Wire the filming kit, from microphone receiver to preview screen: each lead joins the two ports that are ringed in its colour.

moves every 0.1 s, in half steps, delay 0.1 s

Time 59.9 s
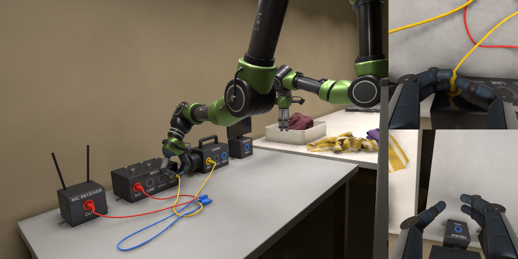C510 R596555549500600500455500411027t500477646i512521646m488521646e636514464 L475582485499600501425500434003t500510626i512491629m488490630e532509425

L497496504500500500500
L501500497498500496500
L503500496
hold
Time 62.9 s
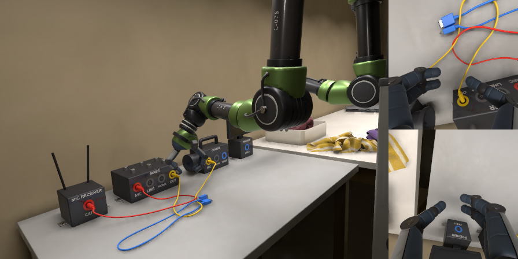C510 R596555550500600500455500411027t500477646i512521646m488521646e636514464 L488574469501600500403501477041t500530630i512471631m488471631e550515396

L540512444501584502500
L540512444503584501500
L537512448503580501500
L532510450501572502500
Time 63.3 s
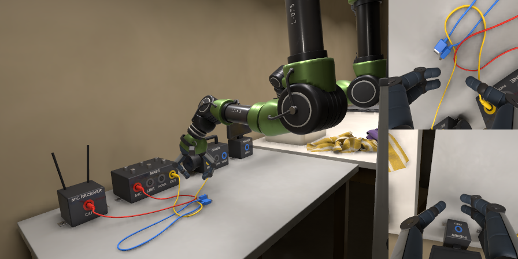C510 R596555550500600500455500411027t500477646i512521646m488521646e636514464 L495576460501600500404501526041t500530630i512471631m488471631e560513381

L526508461501558502500
L519506472500542500500
L511504483500526500500
L506502490500514500500
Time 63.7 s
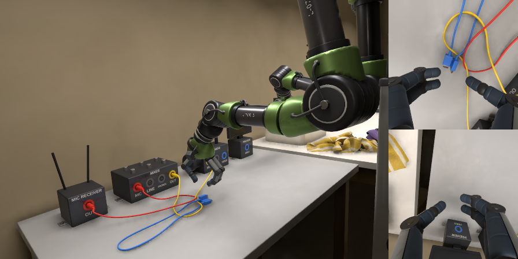C510 R596555550500600500455500411027t500477646i512521646m488521646e636514464 L499578453500600500418500557041t500530630i512471631m488471631e567511376

hold
hold
hold
L500502500499500498500t500496500i500504500m500505500
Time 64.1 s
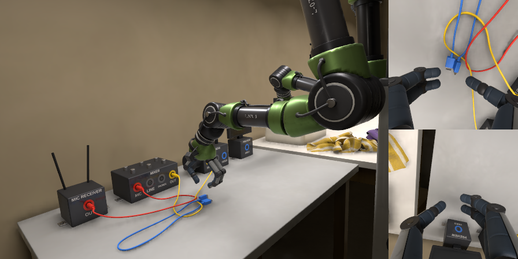C510 R596555550500600500455500411027t500477646i512521646m488521646e636514464 L500578453500600500420500560041t500530630i512471631m488471631e567510375

L498504501498500496500t500492500i500508500m500508500
L496512502493500492500t500497499i500502499m500503499
L496518502492500489500t500497500i500503500m500503500
L495522503491500487500t500495500i500505500m500505500
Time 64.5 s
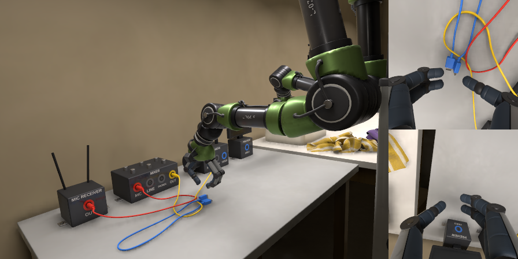C510 R596555550500600500455500411027t500477646i512521646m488521646e636514464 L500580453504600497420505560031t500525629i512476630m488477631e566511378

L495522503490502485500t500495500i500505500m500505500
L494524501488502486500t500498500i500502500m500501500
L494524501488502486500t500496498i500503499m500503499
L494526501492502489500t500499500i500502500m500501500
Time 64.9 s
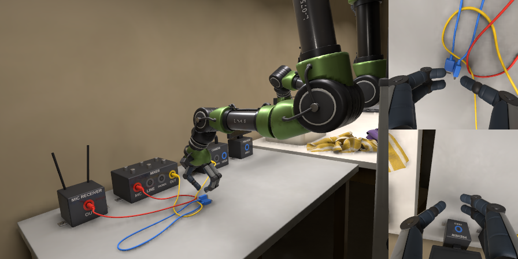C510 R596555550500600500455500411027t500477646i512521646m488521646e636514464 L499584453512599491421515560022t500520629i512480630m488480631e562513384

L496526502492500490500t500497499i500502499m500503499
L498528501t500501501i500501500m500501500
L500526500
L502522499t500501501
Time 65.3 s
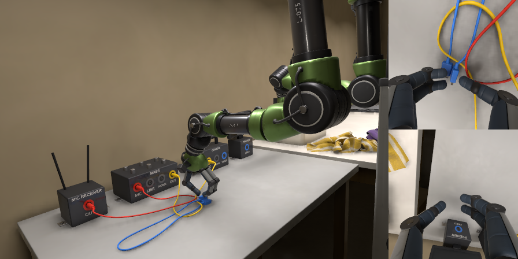C510 R595555550500600500455500411027t500477646i512521646m488521646e636514464 L498589454517598487422521559019t500519629i512482630m488482630e559514387

L501516497
hold
hold
Li500500501
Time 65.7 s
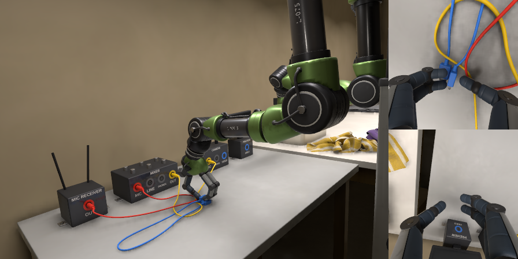C510 R596555550500600500455500411027t500477646i512521646m488521646e636514464 L498591454517598487422521559020t500519630i512482630m488482630e559514387

L502500499t500495500i500504501m500505500
hold
Lt500495500i500505500m500505500
Lt500495500i500505500m500505500
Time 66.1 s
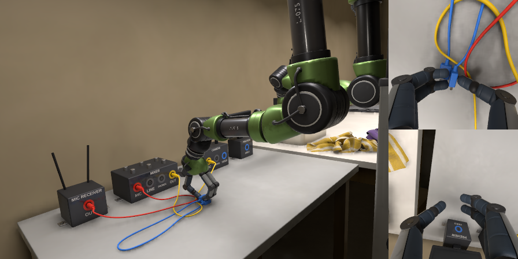C510 R596555550500600500455500411027t500477646i512521646m488521646e636514464 L498591454516598487422521559011t500515630i512486630m488487630e559514387

Lt500495500i500504501m500505500
Lt500500499i500504501m500499500
Lt500497498i500501500m500502499
Lt500493496i500503498m500505498
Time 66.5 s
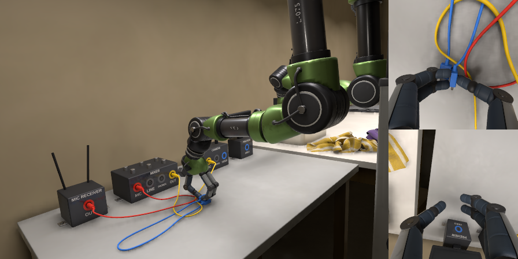C510 R596555550500600500455500411027t500477646i512521646m488521646e636514464 L498591454516598487422521559008t500514630i512489630m488488631e559514387

Lt500490495i500505497m500507497
Lt500490494m500507496
Lt500491495m500507497
hold
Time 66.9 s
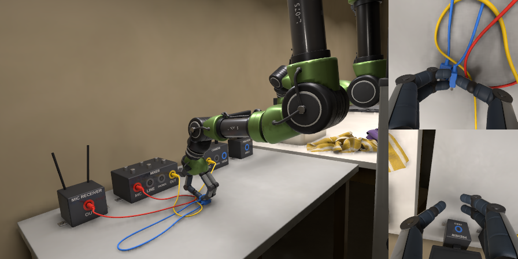C510 R596555550500600500455500411027t500477646i512521646m488521646e636514464 L498591454517598487422521559006t500512629i512489630m488488630e559514387

hold
L504498500
L508494502
L519490510503500501500
L531486519504500503500
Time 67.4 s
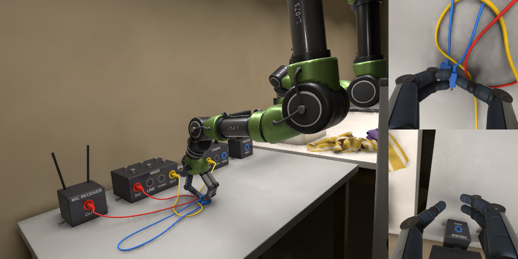C510 R595555550500600500455500411027t500477646i512521646m488521646e636514464 L499591454516598487422521559006t500512629i512489630m488488631e559514387

L548488529505500504500
L559492536507500508500
L565498540507498508500
L568500540507498508500
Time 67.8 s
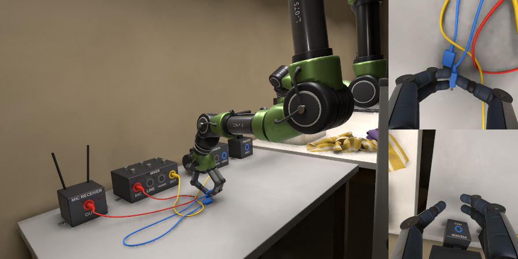C510 R596555550500600500455500411027t500477646i512521646m488521646e636514464 L506589459513599490422517560006t500512629i512489630m488488631e558513383

L566500541507498508500
L563502541507498508500
L553506535506498506500
L542508527
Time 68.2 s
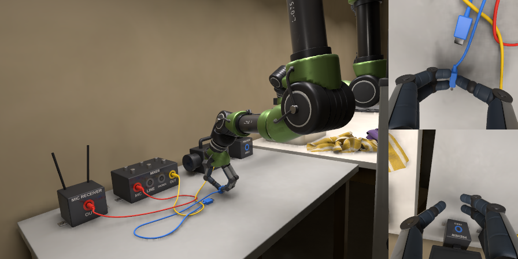C510 R596555550500600500455500411027t500477646i512521646m488521646e636514464 L517589467508599493420511559006t500512629i512489630m488488631e555513381

L527510517503500501500
L519508510
hold
hold
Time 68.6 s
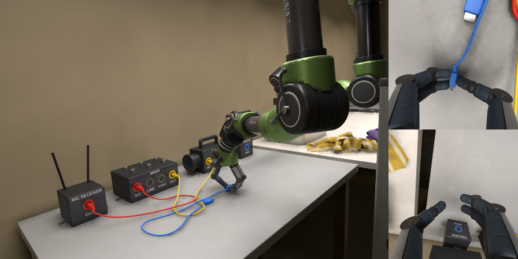C510 R596555550500600500455500411027t500477646i512521646m488521646e636514464 L522591470507600495420509559006t500512629i512489630m488488631e554513382

hold
Lt500494497i500505498m500505498
Lt500498499i500502499m500502499
Lt500501500i500499500m500499500
Lt500502500i500498500m500498500
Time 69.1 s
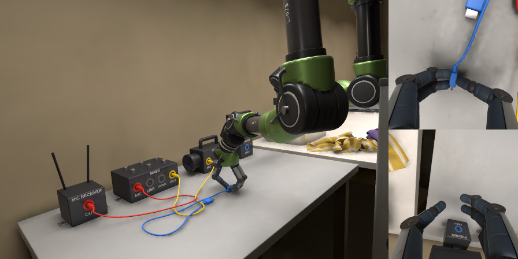C510 R596555550500600500455500411027t500477646i512521646m488521646e636514464 L522591470507600495420509559007t500512630i512489630m488488631e554513382

Lt500503500i500497500m500497500
Lt500504500i500496500m500496500
Lt500507500i500494500m500494500
hold
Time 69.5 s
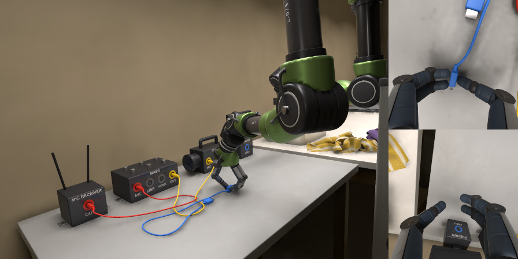C510 R596555550500600500455500411027t500477646i512521646m488521646e636514464 L522591470507600495420509559015t500516630i512485630m488484631e554513382

Li500496500
hold
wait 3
L499496498
L499490498
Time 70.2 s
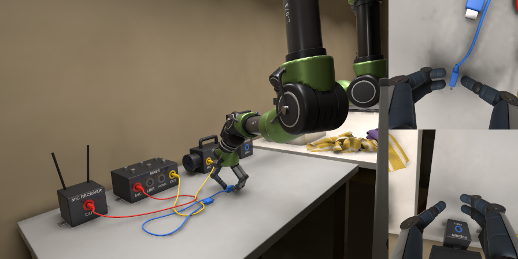C510 R596555550500600500455500411027t500477646i512521646m488521646e636514464 L522591470507600495420509559024t500521630i512480630m488480631e554513382

L498474496
L496456493
L488438486
L482430480
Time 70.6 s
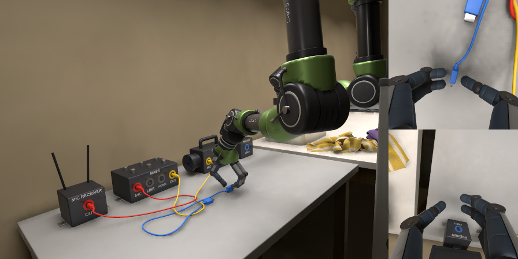C510 R596555550500600500455500411027t500477646i512521646m488521646e636514464 L521586470508600495420509559024t500521630i512480630m488480631e554513380

L480438481
L484452484
L490472490
hold
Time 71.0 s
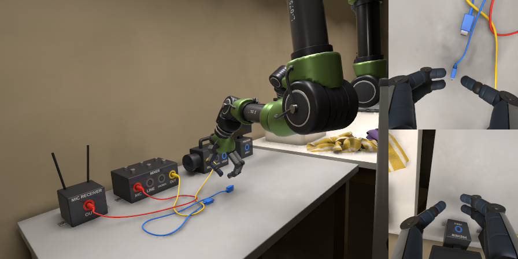C510 R596555550500600500455500411027t500477646i512521646m488521646e636514464 L518577467508600495420509559024t500521630i512480630m488480631e556512377

hold
hold
R493500488501508502500 L490494490501492502500
R481504474500518504500 L476488481501482502500
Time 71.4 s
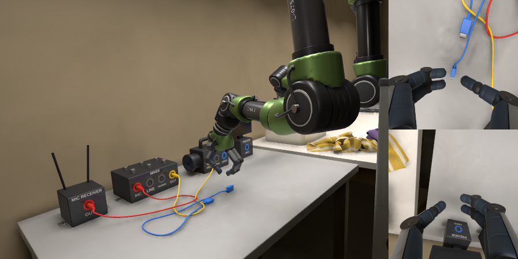C510 R595555550500600500454500411027t500477646i512521646m488521646e636514464 L518576466507600495420509559024t500521630i512480630m488480631e556512377

R460508449499534510500 L449476464500464504500
R442514427499548514500 L426464452500450504500
R422518404497560520500 L401452436501432506500
R412522389498568526500 L387444423501422506500
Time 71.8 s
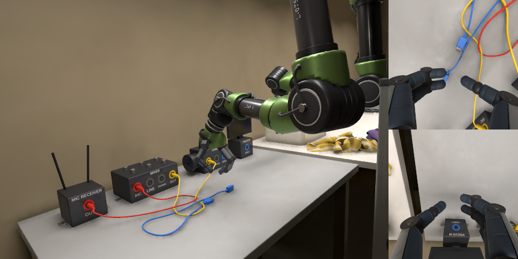C510 R586557539492600500434495425027t500477646i512521646m488521646e638514464 L507570459506600497407507536024t500521630i512480630m488480631e560512378

R404522379500570534500 L377440417499414507500
R403524377500570541500 L375440418498414508500
R406522378498568547500 L383444425498420508500
R409522384495568549500 L399450432499428507500
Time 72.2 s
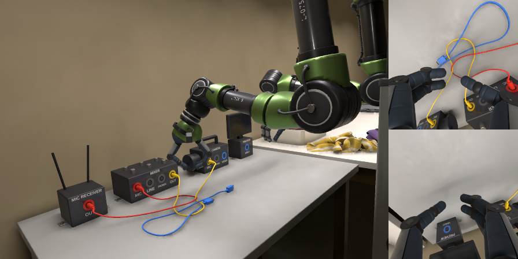C510 R570561519472596508412478457027t500477646i512521646m488521646e645513465 L486561445503600500401503487024t500521630i512480630m488480631e561513386

R413522388488570545500 L424462448499446507500
R414522392482574542500 L446472464498462505500
R415520394477578533500 L471486480497480504500
R414520392473580526500
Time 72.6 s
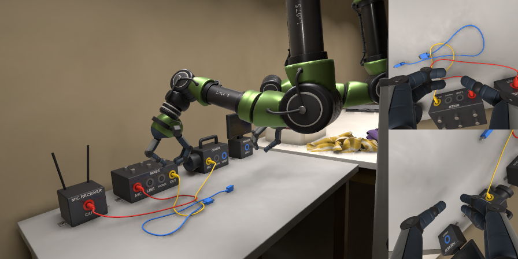C510 R555565500455588518411455499027t500477646i512521646m488521646e647513469 L475555438500600501408501462024t500521630i512480630m488480631e557514391

R410520390474580514500 L498498496
R406522387474578507500
R405526385479572500500
R408532391482564496500
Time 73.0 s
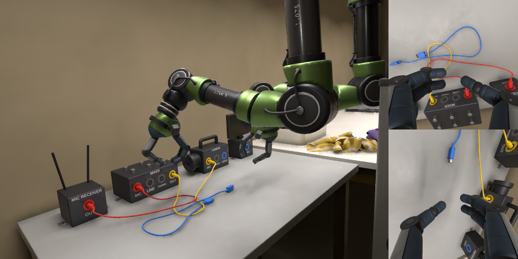C510 R540569482461588526424453544027t500477646i512521646m488521646e634515473 L474555438500600500408500461024t500521630i512480630m488480631e557514391

R419536403488548495500
R434538422491532496500
R456534444495516498500
R475526466
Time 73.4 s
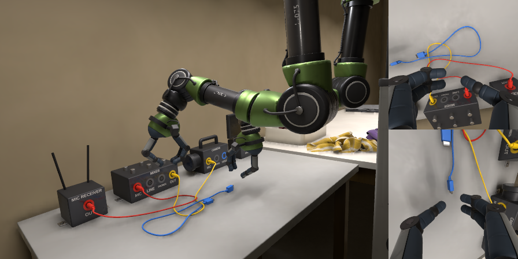C510 R528575467470591530435458563027t500477646i512521646m488521646e619514472 L474555437500600500408500461024t500521630i512480630m488480631e557514391

R489514483
R496506493
hold
hold
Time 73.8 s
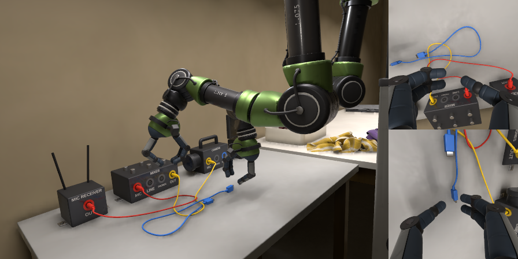C510 R526578465470591530435458563027t500477646i512521646m488521646e617514471 L474555437500600500408500461024t500521630i512480630m488480631e557514391

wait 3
R503498501
hold
hold
R500508500504500503500t500505500i500496500m500496500
R496518502506500506500
R490532503509498509500i500495500m500495500
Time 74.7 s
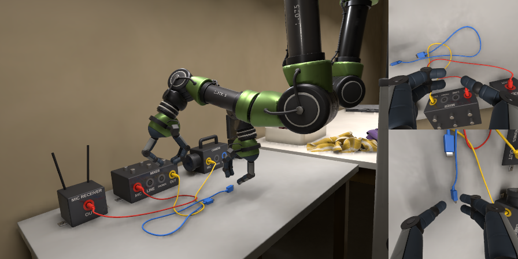C510 R526579465469590531436456563021t500481646i512519646m488519646e617514471 L474555437500600500408500461024t500521630i512480630m488480631e557514391

R488538502511496512500t500505498i500496499m500496499
R488542502510496510500t500501500i500498500m500499500
R490538503507498508500
R489526508
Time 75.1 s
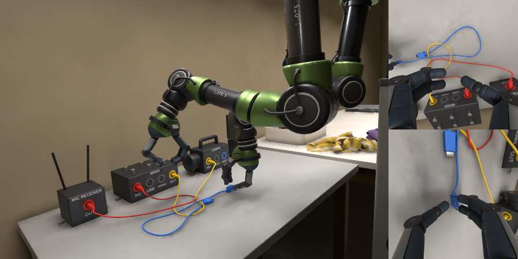C510 R523585466463586535437449559016t500483645i512516646m488516646e617514471 L474555437500600500408500461024t500521630i512480630m488480631e557514391

R487514514497500499500
R485504518492500493500
R485502518486500487500m500499500
R487502514483500482500
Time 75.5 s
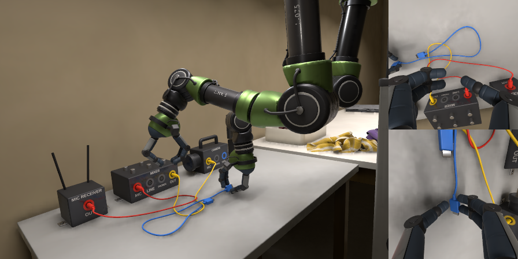C510 R521587468466588532436453561016t500483645i512516646m488517646e613513471 L474555437500600500408500461024t500521630i512480630m488480631e557514391

R489502513483500482500t500499500
R493502508486500487500
hold
Rm500498500
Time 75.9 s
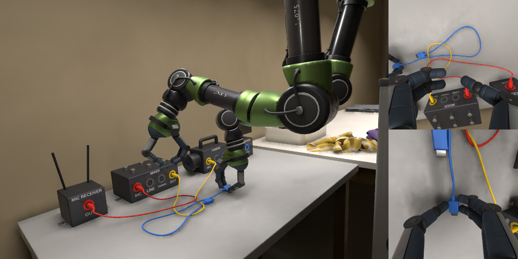C510 R519588470474593525433464564016t500483645i512516646m488517646e606512472 L474555437500600500408500461024t500521630i512480630m488480631e557514391

Rt500499501
hold
Rm500498500
R501502502497500495500
R497504504489500488500t500498501
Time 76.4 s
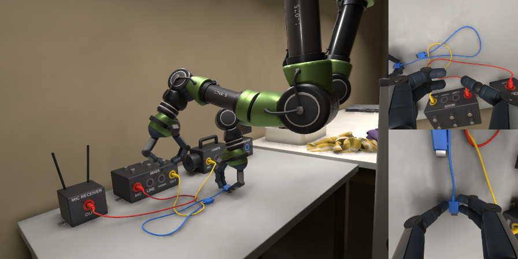C510 R519587470474594524432465564016t500483645i512516646m488517647e606512472 L474555437500600500408500461024t500521630i512480630m488480631e557514391

R495504507482500480500
R494506510478500476500
R494508510474500473500
R494508510474500473500
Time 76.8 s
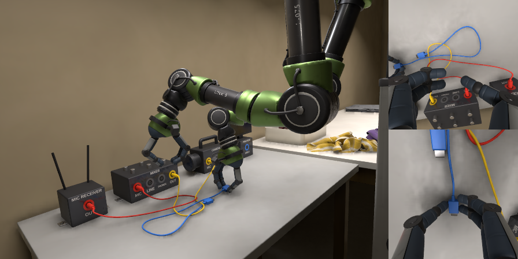C510 R518588471487598513429482568017t500482646i512516646m488517647e596509474 L474555437500600500408500461024t500521630i512480630m488480631e557514391

R495510507476500477500m500498499
R497508506480500481500i500496500
Rt500501500
Ri500495500m500499500
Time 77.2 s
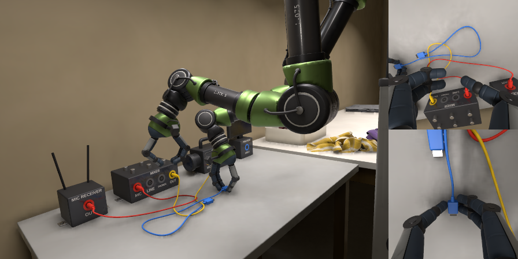C510 R517589472499600500427499569017t500481646i512514647m488516647e586504477 L474555437500600500408500461024t500521630i512480630m488480631e557514391

Rt500502499i500499500
Rt500510497i500495498m500494498
Rt500517493i500489495m500487495
Rt500521490i500485493m500483493
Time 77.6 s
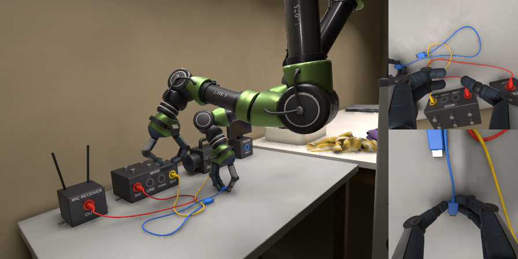C510 R517589472500600500427500569012t500484645i512512646m488515646e585504477 L474555437500600500408500461024t500521630i512480630m488480631e557514391

Rt500520491
hold
hold
R504494500499502503500
R504484500500502509500
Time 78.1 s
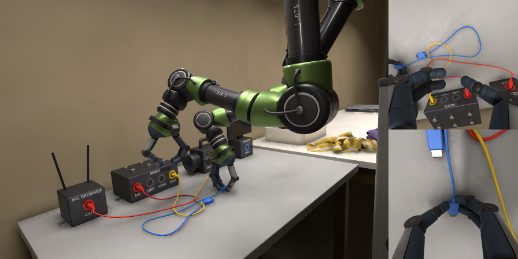C510 R517589472499600500427499569011t500485644i512511646m488515646e586504477 L474555437500600500408500461024t500521630i512480630m488480631e557514391

R506468503502502517500
R508456507505500525500
R517448518508492532500
R523452529510482535500
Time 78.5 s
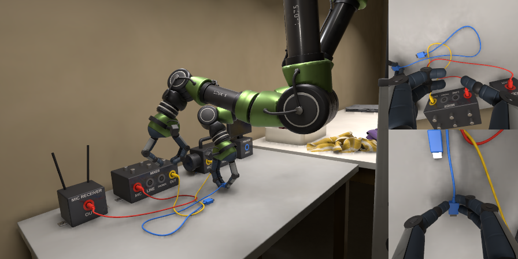C510 R517584473489599502428491569011t500485644i512511646m488515646e597509476 L474555437500600500408500461024t500521630i512480630m488480631e557514391

R530464543514468533500
R532478553519456531500
R534486559522446524500
R534492561526442518500
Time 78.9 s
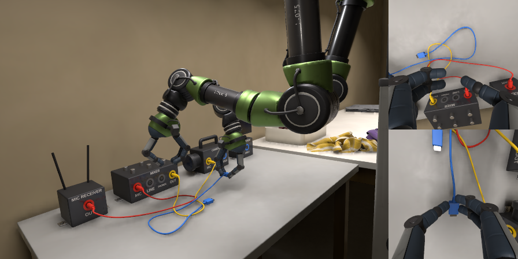C510 R521578480469595505420471553011t500485644i512511646m488515646e611513475 L474555437500600500408500461024t500521630i512480630m488480631e557514391

R533492560526440511500
R533494560528440505500
R532492558529438498500
R529492557528438494500
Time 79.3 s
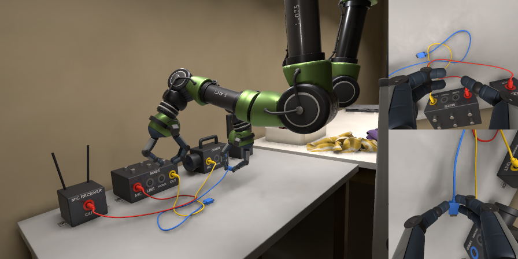C510 R526577491460592507410460517011t500485644i512511646m488515646e618514475 L474555437500600500408500461024t500521630i512480630m488480631e557514391

R529492557525438487500
R530492559523440483500
R531492561521442477500
R530492563519442472500
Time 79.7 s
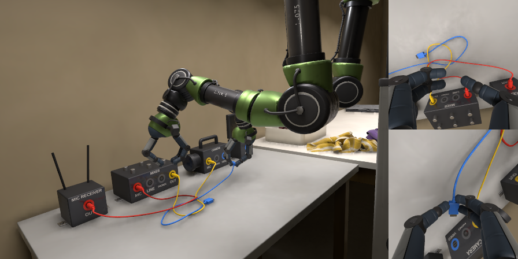C510 R531575501465593506408467478011t500485644i512511646m488515646e619514475 L474555437500600500408500461024t500521630i512480630m488480631e557514391

R531492565517442468500
R532490567513444465500
R530492568510446469500
R526494568509448475500
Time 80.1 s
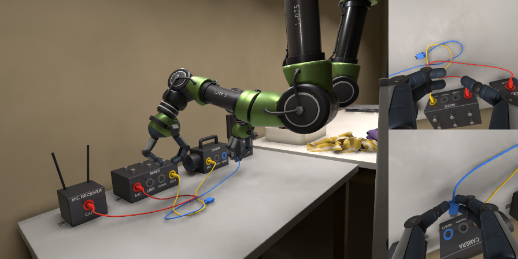C510 R536574512480598505417486445011t500485644i512511646m488515646e616514477 L474555437500600500408500461024t500521630i512480630m488480631e557514391

R518502566508454482500
R506510561508462489500
R492518552504476495500
R484522541504486498500
